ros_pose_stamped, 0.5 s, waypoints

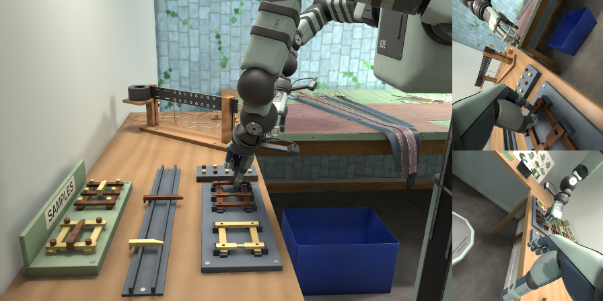R 328 -208 68, -1 0 -100, 36 93 -1, 81, tips 13 -10 103, 18 89 104, 3 90 105, -11 90 102. L 440 40 35, 23 2 -97, -12 99 -1, 2, tips 13 -29 104, 13 -50 105, 6 -37 59, -8 -34 52. Base. Camera 440 859 399, 3 -94 -34, -100 -3 1
right_pose: {position: {x: 0.3279, y: -0.2082, z: 0.0677}, orientation: {x: -0.181, y: -0.983, z: 0.002, w: 0.006}}
right_gripper: {position: 0.0806}
right_thumb: {thumb_x: 0.0125, thumb_y: -0.0104, thumb_z: 0.1033}
right_index: {index_x: 0.0177, index_y: 0.0890, index_z: 0.1043}
right_middle: {middle_x: 0.0033, middle_y: 0.0896, middle_z: 0.1053}
right_ring: {ring_x: -0.0105, ring_y: 0.0899, ring_z: 0.1022}
left_pose: {position: {x: 0.4399, y: 0.0401, z: 0.0348}, orientation: {x: -0.062, y: 0.991, z: 0.004, w: 0.115}}
left_gripper: {position: 0.0019}
left_thumb: {thumb_x: 0.0126, thumb_y: -0.0291, thumb_z: 0.1042}
left_index: {index_x: 0.0131, index_y: -0.0502, index_z: 0.1054}
left_middle: {middle_x: 0.0055, middle_y: -0.0369, middle_z: 0.0586}
left_ring: {ring_x: -0.0085, ring_y: -0.0339, ring_z: 0.0520}
base: {forward: 0.0000, left: 0.0000, turn_left: 0.000}

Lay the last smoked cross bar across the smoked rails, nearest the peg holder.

right_pose: {position: {x: 0.3279, y: -0.2081, z: 0.0677}, orientation: {x: -0.181, y: -0.983, z: 0.002, w: 0.006}}
left_pose: {position: {x: 0.4407, y: 0.0409, z: 0.0285}, orientation: {x: -0.062, y: 0.990, z: 0.004, w: 0.128}}
left_gripper: {position: 0.0004}
left_thumb: {thumb_x: 0.0128, thumb_y: -0.0329, thumb_z: 0.1031}
left_index: {index_x: 0.0133, index_y: -0.0468, index_z: 0.1037}
left_middle: {middle_x: 0.0055, middle_y: -0.0367, middle_z: 0.0590}
left_ring: {ring_x: -0.0085, ring_y: -0.0339, ring_z: 0.0519}
